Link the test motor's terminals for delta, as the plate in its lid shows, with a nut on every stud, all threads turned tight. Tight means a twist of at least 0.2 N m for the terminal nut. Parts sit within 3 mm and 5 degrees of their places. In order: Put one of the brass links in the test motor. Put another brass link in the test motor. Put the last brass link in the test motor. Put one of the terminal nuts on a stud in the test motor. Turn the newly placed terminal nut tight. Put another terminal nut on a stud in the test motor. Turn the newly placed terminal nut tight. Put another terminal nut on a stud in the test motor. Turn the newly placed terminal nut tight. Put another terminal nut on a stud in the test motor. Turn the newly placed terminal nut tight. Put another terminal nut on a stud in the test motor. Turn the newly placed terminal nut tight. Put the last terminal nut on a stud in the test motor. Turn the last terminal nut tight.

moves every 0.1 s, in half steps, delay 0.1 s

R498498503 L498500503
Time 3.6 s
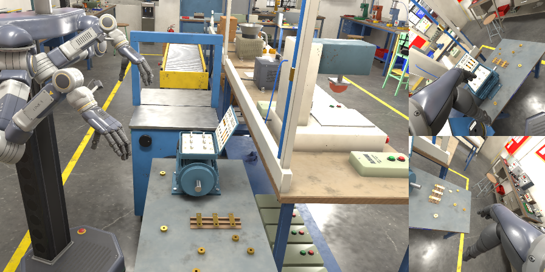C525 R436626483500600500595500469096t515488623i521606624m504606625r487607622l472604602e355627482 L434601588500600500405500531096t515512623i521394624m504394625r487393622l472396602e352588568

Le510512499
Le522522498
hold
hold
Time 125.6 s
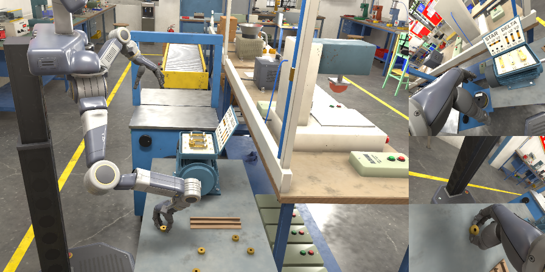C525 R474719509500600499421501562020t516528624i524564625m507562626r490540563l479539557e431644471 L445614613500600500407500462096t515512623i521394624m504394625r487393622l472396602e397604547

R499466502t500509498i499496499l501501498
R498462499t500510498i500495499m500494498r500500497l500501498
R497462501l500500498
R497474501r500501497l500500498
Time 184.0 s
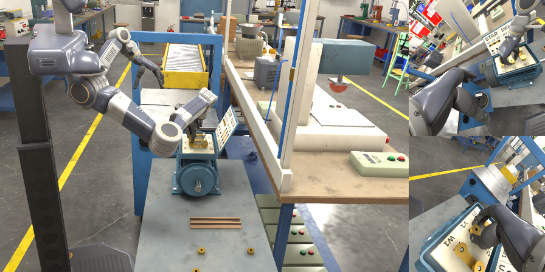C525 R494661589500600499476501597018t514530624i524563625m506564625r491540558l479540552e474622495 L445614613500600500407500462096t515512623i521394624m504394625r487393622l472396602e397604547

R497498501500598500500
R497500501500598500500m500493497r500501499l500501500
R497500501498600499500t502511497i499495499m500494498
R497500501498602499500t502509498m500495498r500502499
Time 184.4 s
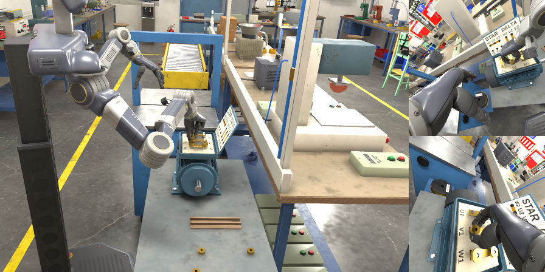C525 R494661589499600500548500588018t515530624i524563625m506564625r490541557l479541551e469629492 L445614613500600500407500462096t515512623i521394624m504394625r487393622l472396602e397604547

R497500501500610500500t502508498
R499500502499616502500t501507498i499495499m500496498e515514600
R497500501497618501500t501506499i499496499e523494611
R497500501496612500500t501505499i500497499m500497499
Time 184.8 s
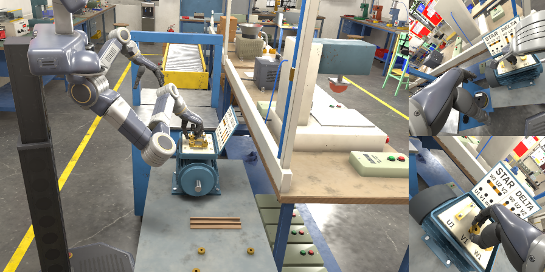C525 R494661589499600501597501526019t515530624i524563625m506564625r490543556l478541551e470635507 L445614613500600500407500462096t515512623i521394624m504394625r487393622l472396602e397604547

R496498500497576498500t500502500i500499500m500499500
R496498500498526499500t500501500i500501500m500501500
R497500498499464502500t500498500i500502500m500501500e506492464
R497500496499414502500t500497500i500503500m500502500
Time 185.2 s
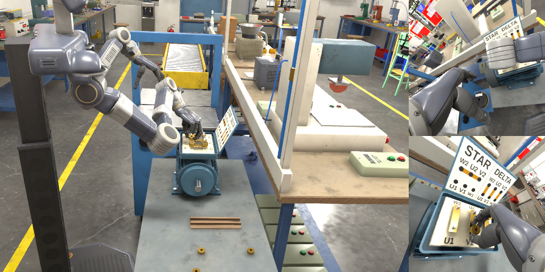C525 R494661590499600501597501476021t515529625i524564626m506566625r490543556l478541551e471634520 L445614614500600500407500462096t515512623i521394624m504394625r487393622l472396602e397604547

R497500496500388500500t500496500i500504500m500504500e498490389
R497500498500382500500t500497500m500503500
R497498501500386500500m500501500e490478403
R498496503502392501500t500498500i500501500r500499502l500499502
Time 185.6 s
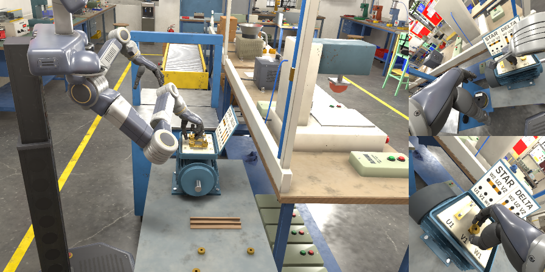C525 R494661589499600499590502544028t515525625i524568626m506569625r490543556l478541551e470632502 L445614613500600500407500462096t515512623i521394624m504394625r487393622l472396602e397604547

R499498502503396499500i500501500r500497503
R499498502503400499500t500499500r500498506l500498505
R500496500502404501500r500499504
R500496500502404501500m500501500r500500503
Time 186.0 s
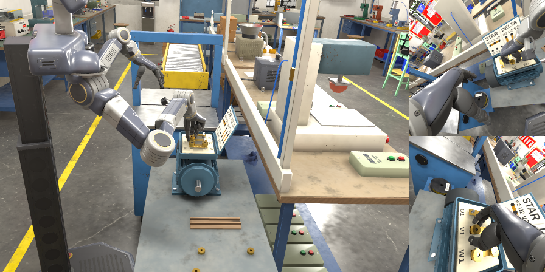C525 R494661589500600498532502595030t515524625i524569626m506569625r490540560l478540554e470626491 L445614613500600500407500462096t515512623i521394624m504394625r487393622l472396602e397604547

R499498502502402501500r500500502l501500502
R498498503502396501500r500500502
R498498503502388501500t500502500i500498500m500499500r500500504l501500503e539464581
R498498503501382498500t500506500i500494500m500495500r500500503
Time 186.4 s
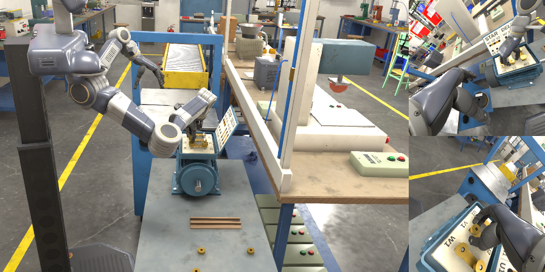C525 R495661589500600498460501592031t515524625i524569626m506570625r490540563l479539557e476621499 L445614613500600500407500462096t515512623i521394624m504394625r487393622l472396602e397604547

R498498503501382498500
R496496503502412501500m500495500e518462588
R497496501500460500500t500504499i499498499m500500499
Rt500511496i499495498m500497498r500500497l500500498
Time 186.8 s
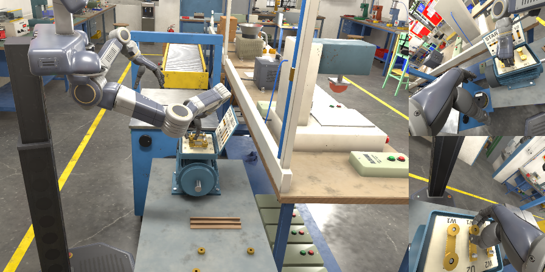C525 R495661589500600500406500535022t515528625i524564626m506565625r490540566l479539560e482612519 L445614613500600500407500462096t515512623i521394624m504394625r487393622l472396602e397604547

R497500498t501516495i499493498m500495498
Rt501516495i499492498r500500497l501500497
R496500500500530500500t502521493i499490497m499492497r500500497l501501497
R496500500498578499500r500500497
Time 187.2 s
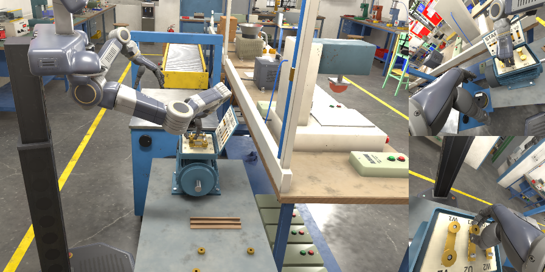C525 R495661589500600500405500531019t515530624i524563625m506564624r490540563l479539558e483612520 L445614613500600500407500462096t515512623i521394624m504394625r487393622l472396602e397604547

R496500500500610500500m500492497r500500497l500500498e476540400
R497500498501618498500t503519494r500500497l500500498
R496498500500614500500t504518495i498492498m500493498l500500498
R497500501500608500500t505517495r500501497l500501498
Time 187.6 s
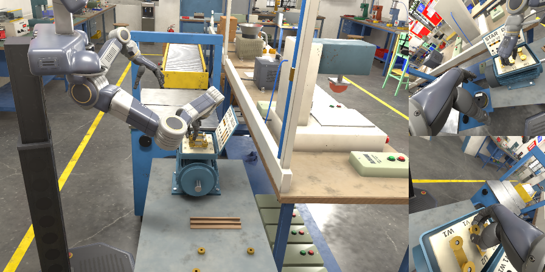C525 R495661589501600499449501586017t513531624i524562625m506565624r490540560l479540554e478619501 L445614613500600500407500462096t515512623i521394624m504394625r487393622l472396602e397604547

R497500501500604500500t505515496i498493498l500501498e463538459
R496500500500600500500t504512496i498494498m500495498
R496500503500596500500t504510497i499495498r500501499l500501499
R496500503498598499500t503509498m500496499l500501499
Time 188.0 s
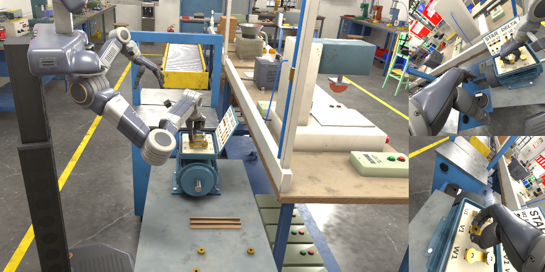C525 R494661589499600500524501597018t514531624i524563625m506565625r490541557l478541552e470627491 L445614613500600500407500462096t515512623i521394624m504394625r487393622l472396602e397604547

R497500501498602499500t503511497i499494498m500495498r499501499
R497500501498606499500t503514496i498492498m500493498r499501499
R497500501497614501500m500493497
R497500501497618501500e519504609
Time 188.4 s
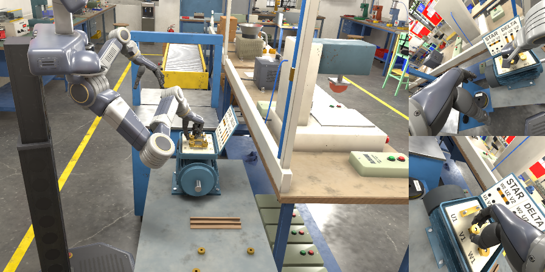C525 R494661589499600500584501554018t515530624i524563625m506565625r490542556l478542551e469633499 L445614613500600500407500462096t515512623i521394624m504394625r487393622l472396602e397604547

R497500501498616499500r500501500e517492613
R497500501497594498500t502508498i499496499m500496499
R496498500496548500500t500501500i500499500m500500501r500499500
R496498500497490501500t500499500i500502500m500502500r500499500
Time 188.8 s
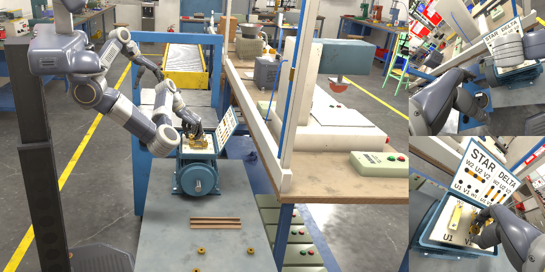C525 R494661589500600502597501477018t515530624i524563625m506564624r490543556l478542551e471634521 L445614613500600500407500462096t515512623i521394624m504394625r487393622l472396602e397604547

R498500499497432501500t500497500i500503500m500503500e506492435
R497500498498396499500t500496500i500504500m500503500
R497500496500384500500e493486386
R497500498500384500500i500503500m500501500
